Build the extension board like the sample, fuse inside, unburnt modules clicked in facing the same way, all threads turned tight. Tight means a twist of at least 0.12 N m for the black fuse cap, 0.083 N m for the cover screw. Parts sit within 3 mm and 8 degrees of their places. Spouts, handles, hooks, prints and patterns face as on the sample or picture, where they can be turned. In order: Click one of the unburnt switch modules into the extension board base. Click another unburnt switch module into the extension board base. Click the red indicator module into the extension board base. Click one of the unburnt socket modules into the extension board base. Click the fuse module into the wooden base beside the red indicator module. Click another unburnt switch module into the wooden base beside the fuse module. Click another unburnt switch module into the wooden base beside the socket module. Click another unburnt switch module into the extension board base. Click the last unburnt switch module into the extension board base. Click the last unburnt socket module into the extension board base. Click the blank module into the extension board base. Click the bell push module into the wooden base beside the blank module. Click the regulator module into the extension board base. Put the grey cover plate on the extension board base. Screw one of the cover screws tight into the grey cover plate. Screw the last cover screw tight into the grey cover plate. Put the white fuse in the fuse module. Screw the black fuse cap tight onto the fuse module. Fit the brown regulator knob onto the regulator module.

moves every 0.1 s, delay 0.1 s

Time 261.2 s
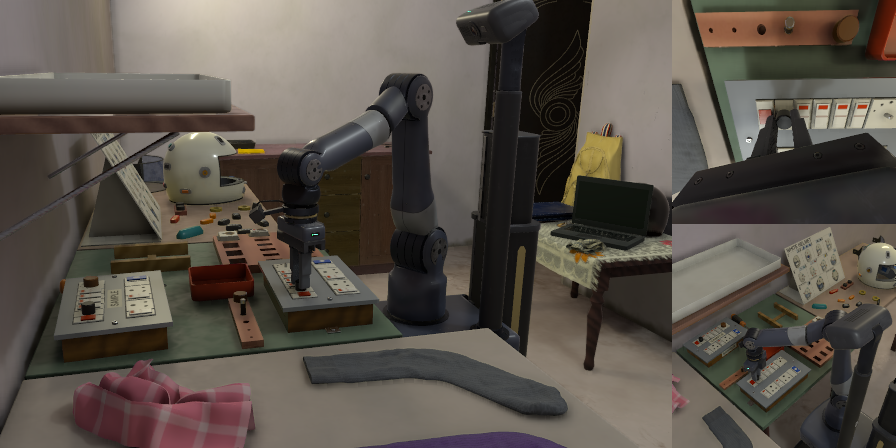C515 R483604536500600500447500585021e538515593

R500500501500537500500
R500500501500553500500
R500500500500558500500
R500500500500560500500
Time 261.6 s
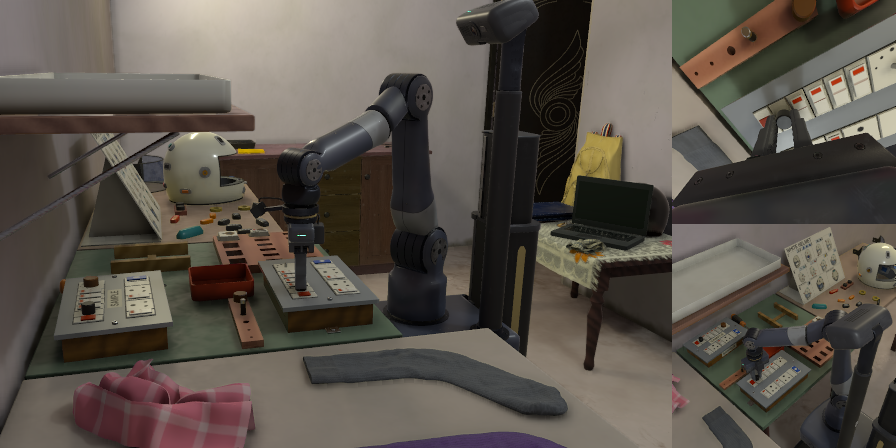C515 R483605536500600500524500597021e538515593

R500500500500560500500
R500500500499560500500
R500500500499559500500
R500500500500560500500
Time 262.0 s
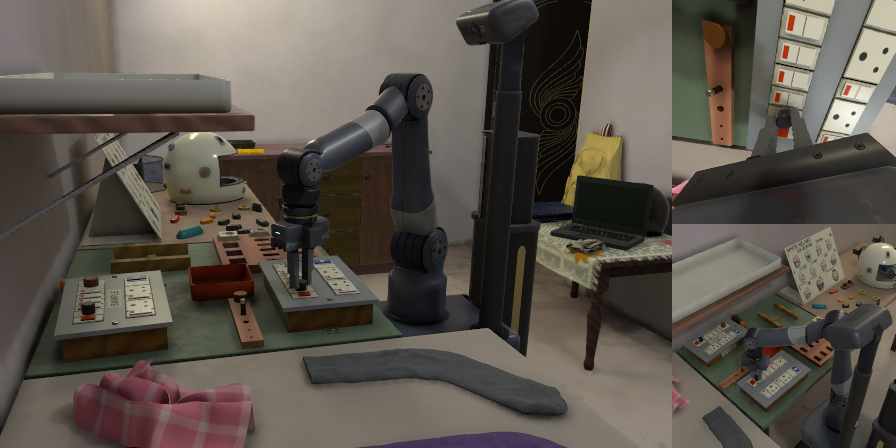C515 R483605536500600500586500552021e538515593

R500500499500560500500
R500500499500560500500
R499500499500560500500
R499500499500560500500
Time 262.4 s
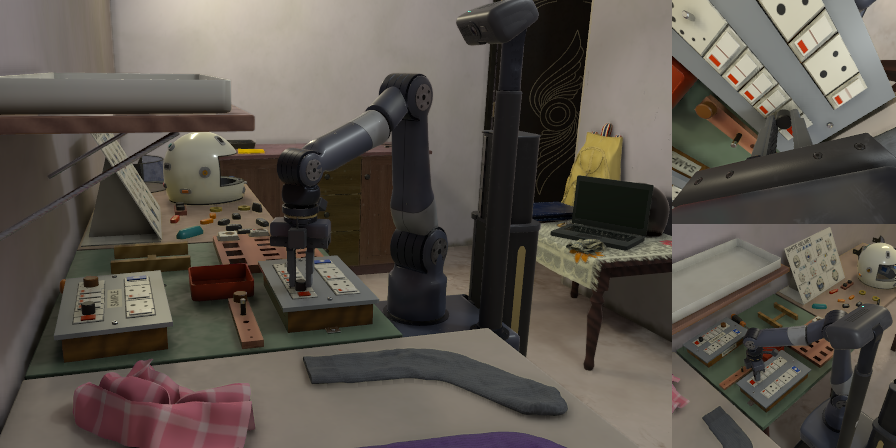C515 R484605536501600500594499467021e537515593

R499500499500560501500
R499500499500560501500
R499500500500560500500
R499500500500559500500
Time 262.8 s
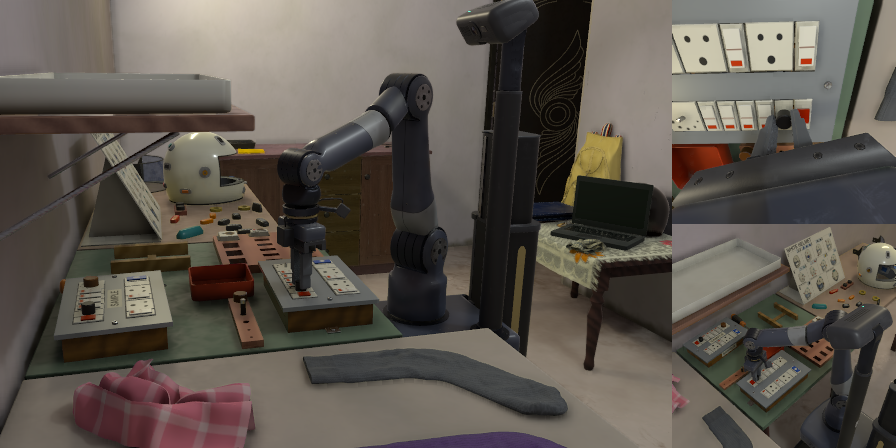C515 R484605536501600500533500406021e538515593

R498500500500560501500
R498500500500560501500
R498500500500560500500
R499500500500560500500
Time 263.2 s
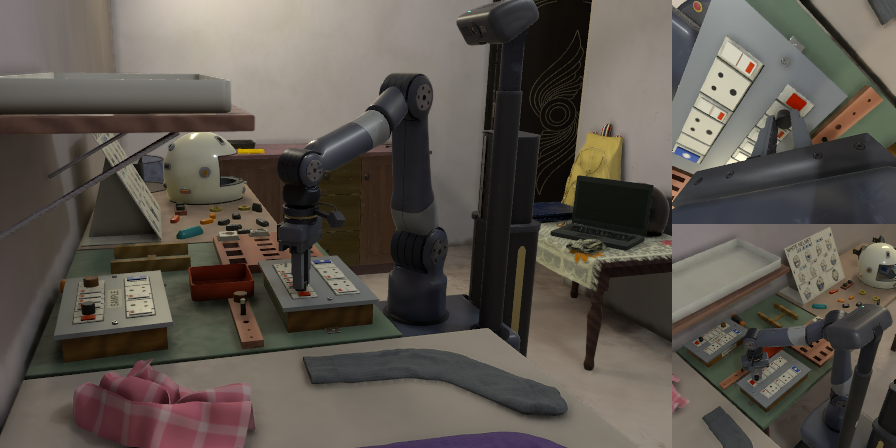C515 R484605536501600500447500415021e538515593

R499500501500560500500
R499500501500560500500
R499500501500559500500
R499500501500560500500
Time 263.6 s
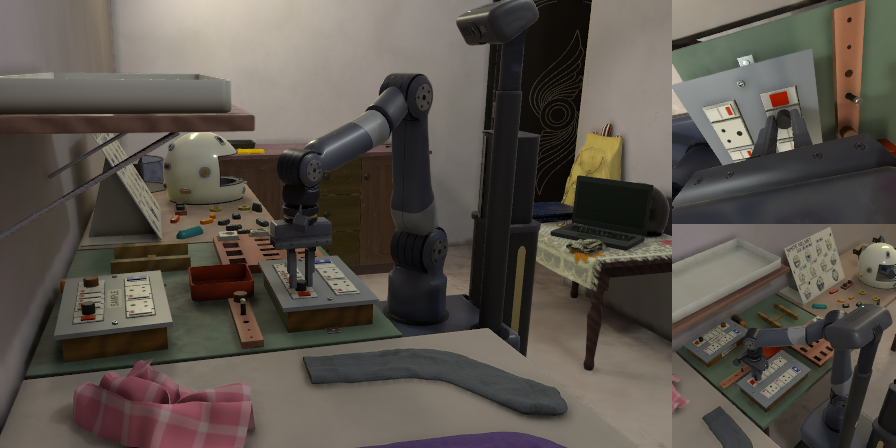C515 R484605536500600499401500488021e538515593

R499500501500559500500
R499500501500546500500
R500500501500523500500
R500500501500506500500
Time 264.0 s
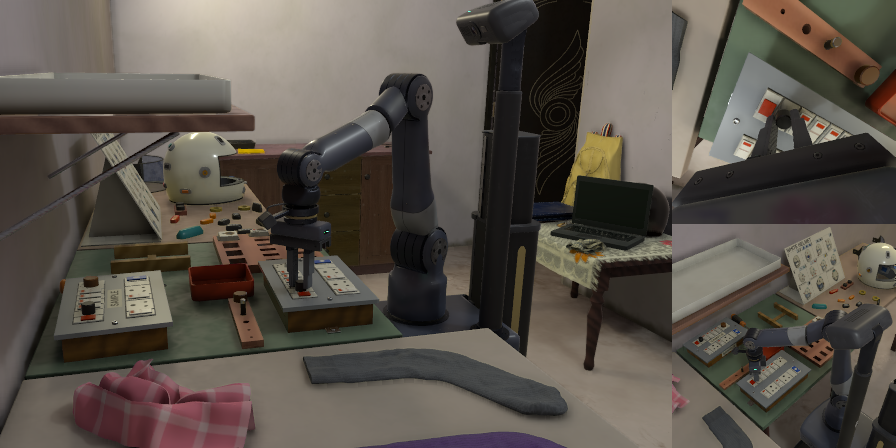C515 R483605536500600499413500550021e538515593

hold
hold
R500500501500500500510
R500500501500500500507
hold
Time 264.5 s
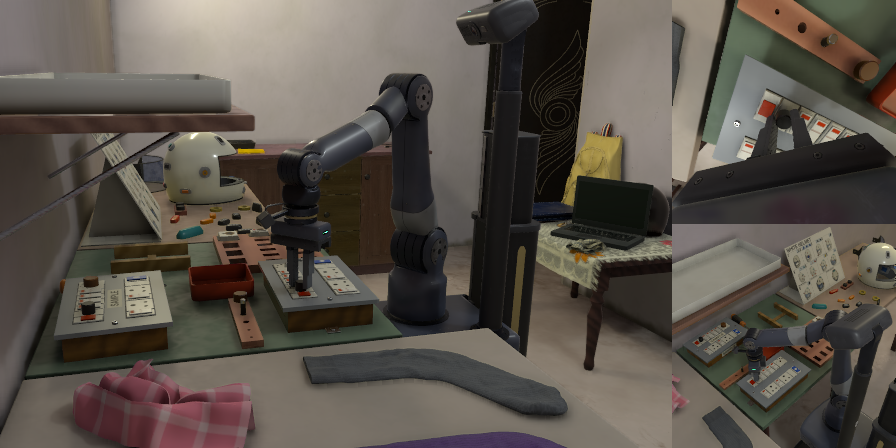C515 R483605536500600500414500550026e538515593

hold
R500499501500487500500
R500499501500465500500
R500499501500449500500
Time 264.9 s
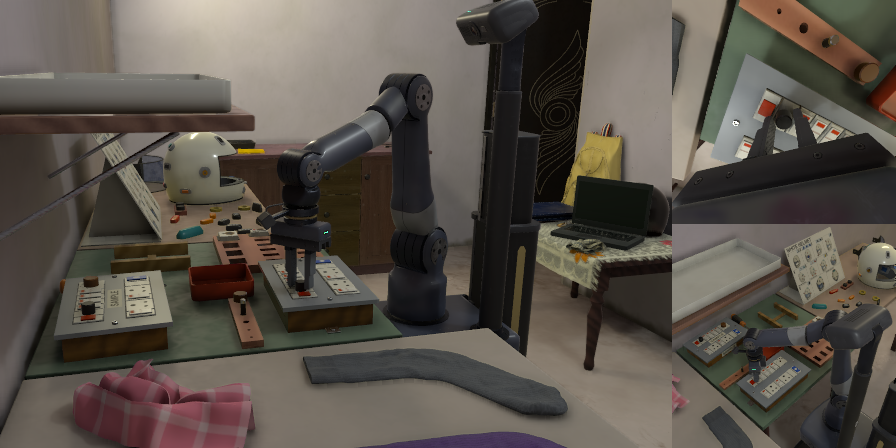C515 R483605536500600500407500537028e538515593

R500498501500444500500
R500498500500443500500
R500499500500444500500
R500500501500443499500
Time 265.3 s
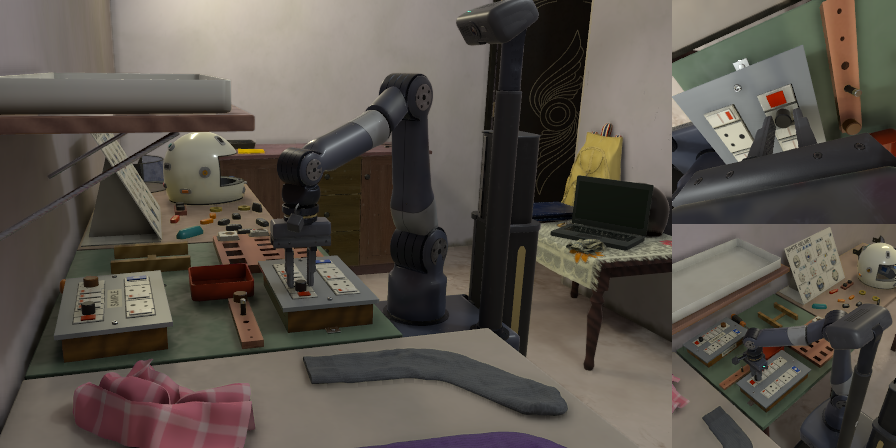C515 R483604536500600500410500456028e538515593

R500500501500443499500
R500500501499443500500
R500499501499443500500
R500499501500443500500
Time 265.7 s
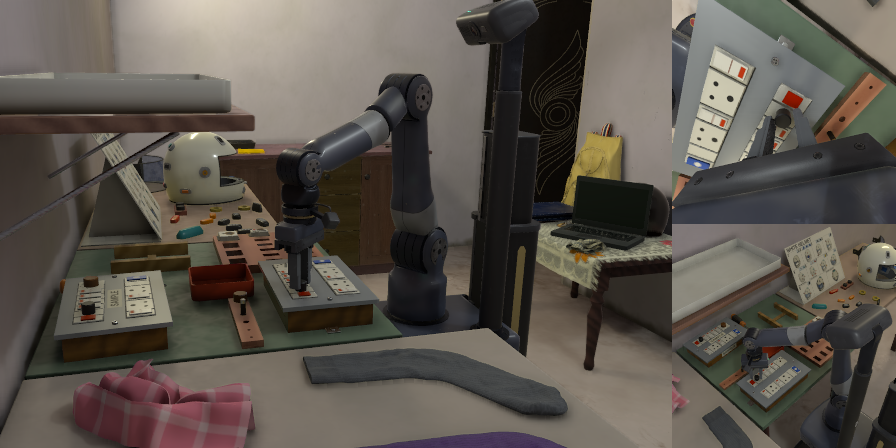C515 R483605536500600499473499404028e538515593

R500500501500443500500
R501500501500456500500
R500499501500478500500
hold
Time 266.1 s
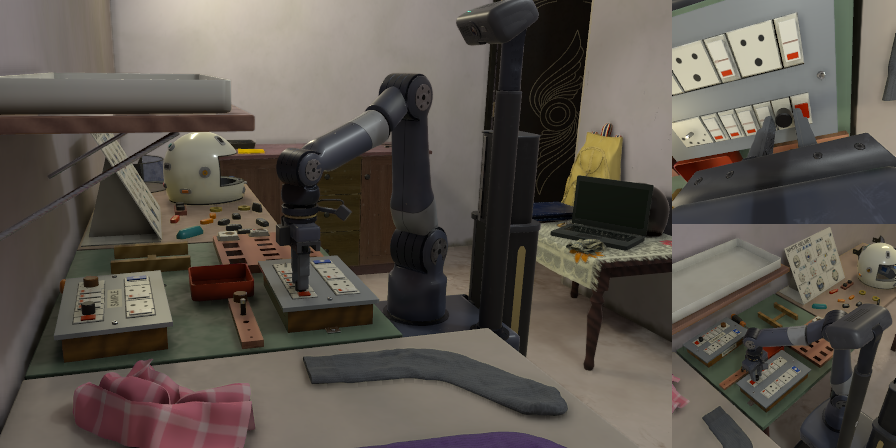C515 R483605536500600500542499409028e538515593

R500500501
hold
R500500500500500500483
hold
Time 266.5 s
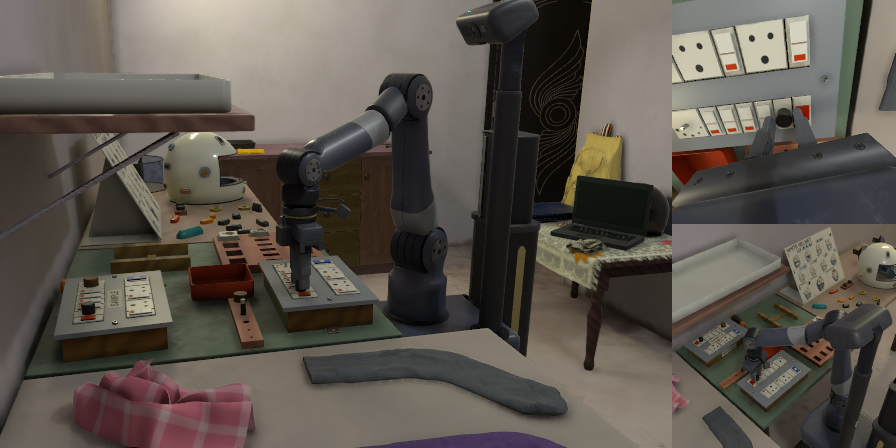C515 R483605536500600500544500410026e537515593

hold
R501499501
R501499501500513500500
R501499501500535500500
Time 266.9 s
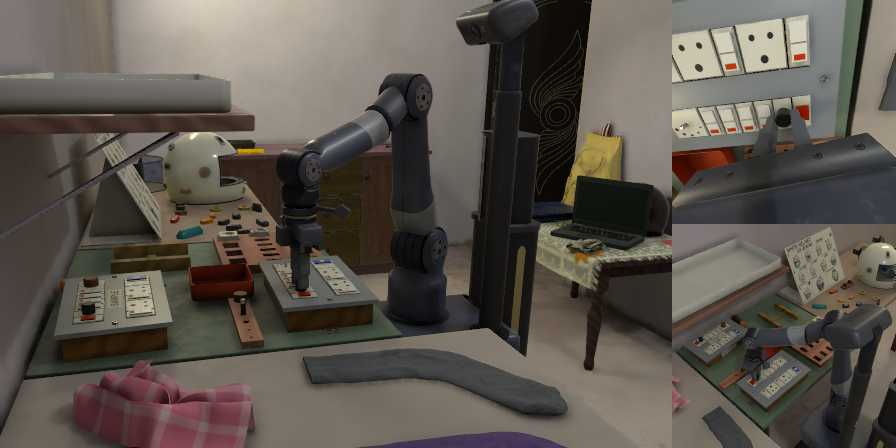C515 R483605536500600500538500407021e537515593

R501499501500551500500
R501499501500557500500
R501499500500558500500
R501499500500558500500
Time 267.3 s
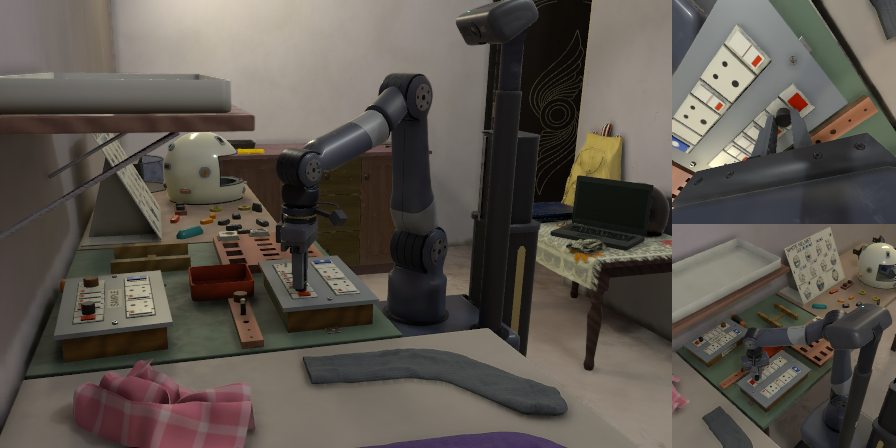C515 R483605536500600500460500408021e537515593

R501499500500558500500
R500499500500558500500
R499500500500559500500
R499500500500560501500
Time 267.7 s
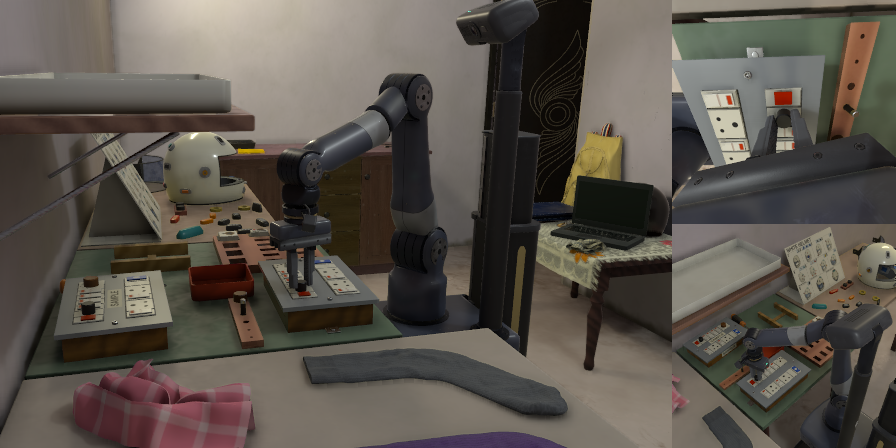C515 R483605536501600500405501468022e537515593

R499500500500559501500
R499500501500560501500
R500500501500547500500
R500500501500523500500
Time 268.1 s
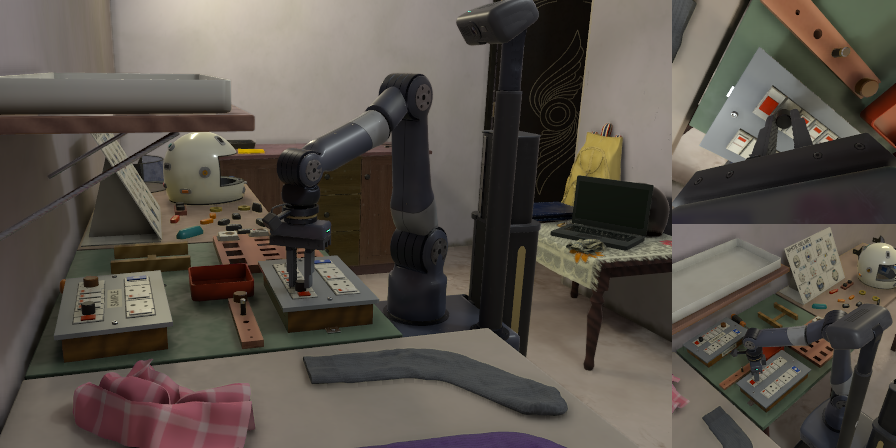C515 R483605536500600500410500544022e537515593

hold
hold
R500500501500502500510
hold
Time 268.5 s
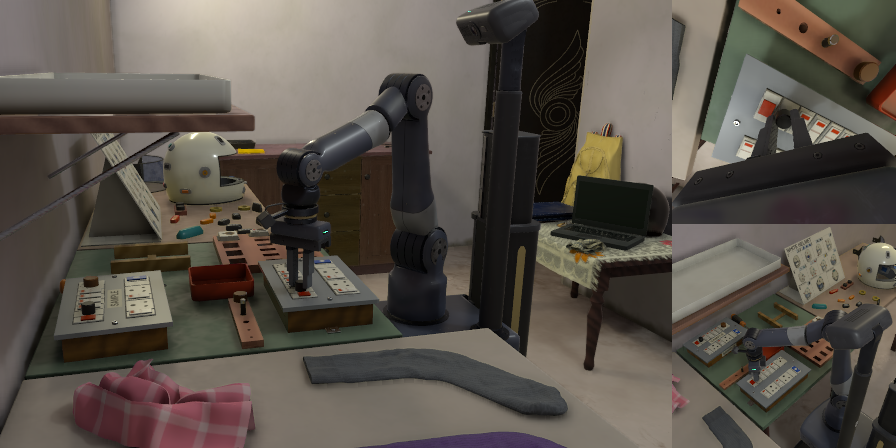C515 R483605536500600500413500549027e537515593

hold
hold
hold
hold
R500493501499500500510
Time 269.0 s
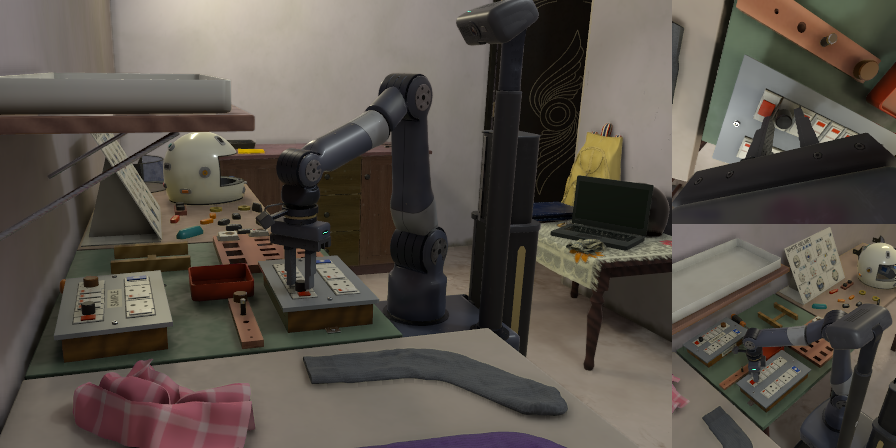C515 R483605536500600500414500550031e537515593

R499487501
R492487504500498500500
R483491508500493500500
R470500513500480500500
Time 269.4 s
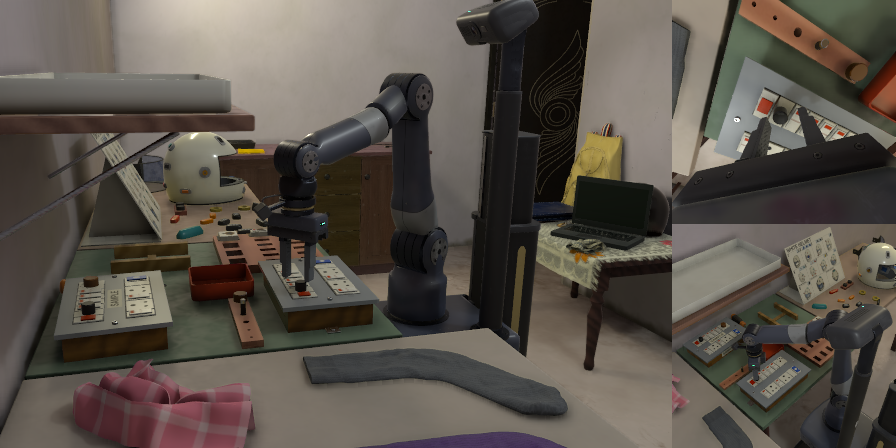C515 R480600537500600499411501546041e537515594

R460509517500466500500
R453515520500458500500
R453516521500458501500
R460517518500467501500
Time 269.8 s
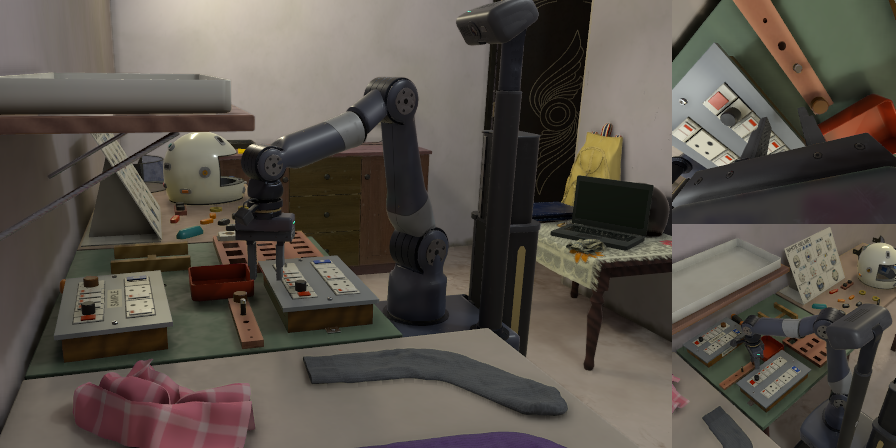C515 R461605545501600499400501493041e526518590

R469517514500477500500
R482514508500489500500
R492510504500497501500
hold
